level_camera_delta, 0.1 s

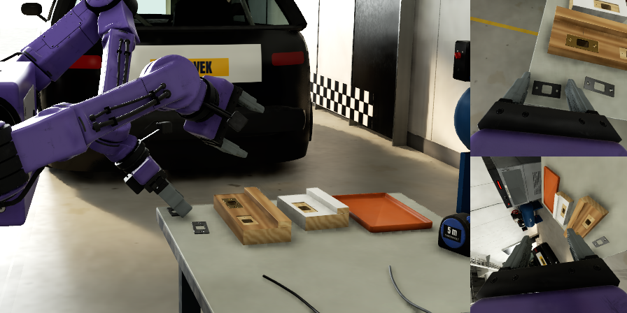R 20 249 1300, 56 46 69, -34 89 -31, 71. L -109 447 1530, 65 74 19, 28 0 -96, 71. Camera 1316, 0 22 97, 100 -1 0

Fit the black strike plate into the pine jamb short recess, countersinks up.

R500500500 L500501500500500500460
